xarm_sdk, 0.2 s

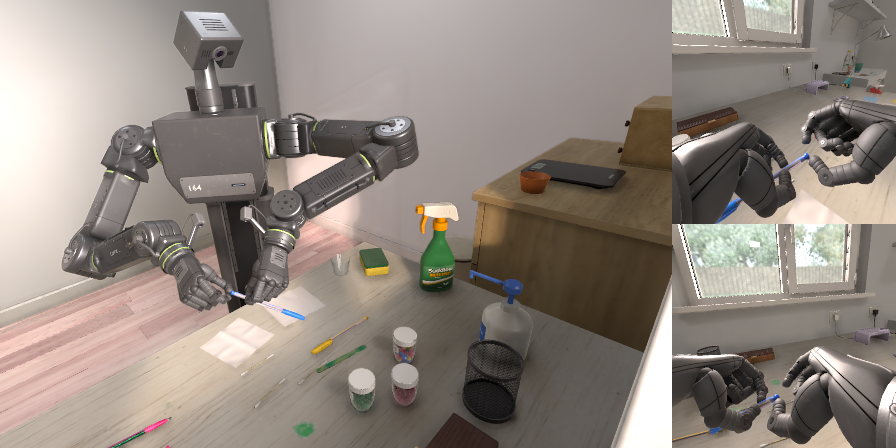R 517 95 144, 5 76 -65, 98 9 18, 8, tips 14 24 91, 15 54 92, 5 36 62, -9 34 56, -18 33 50. L 507 118 124, 20 -61 -77, -96 -29 -1, 0, tips 13 -31 90, 16 -45 91, 5 -37 53, -8 -36 47, -19 -35 42. Camera 1087 270 537, -91 4 -42, 7 100 -5
right.set_servo_cartesian([517.3, 95.0, 143.6, 164.1, -47.7, 107.4])
right.set_gripper_position(87)
right.move_thumb(14.2, 24.4, 91.0)
right.move_index(14.9, 54.1, 92.0)
right.move_middle(5.4, 36.3, 62.1)
right.move_ring(-8.5, 34.0, 55.6)
right.move_little(-17.7, 32.9, 49.6)
left.set_servo_cartesian([507.3, 117.8, 123.9, -179.0, -39.6, -73.6])
left.set_gripper_position(0)
left.move_thumb(13.0, -31.3, 89.7)
left.move_index(15.9, -45.2, 91.5)
left.move_middle(5.2, -37.5, 52.9)
left.move_ring(-8.2, -35.7, 47.2)
left.move_little(-18.5, -35.0, 42.4)

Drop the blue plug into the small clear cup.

right.set_servo_cartesian([517.7, 95.4, 143.9, 155.0, -37.3, 114.6])
right.set_gripper_position(90)
right.move_thumb(14.3, 24.2, 91.0)
right.move_middle(5.4, 36.5, 61.9)
right.move_ring(-8.6, 34.1, 55.1)
right.move_little(-17.5, 33.0, 49.7)
left.set_servo_cartesian([507.4, 118.0, 123.8, -179.0, -39.5, -73.6])
left.set_gripper_position(5)
left.move_thumb(13.7, -41.4, 84.8)
left.move_index(18.7, -32.1, 81.3)
left.move_middle(5.2, -37.0, 53.2)
left.move_ring(-8.2, -35.8, 47.1)
left.move_little(-18.3, -35.0, 42.3)
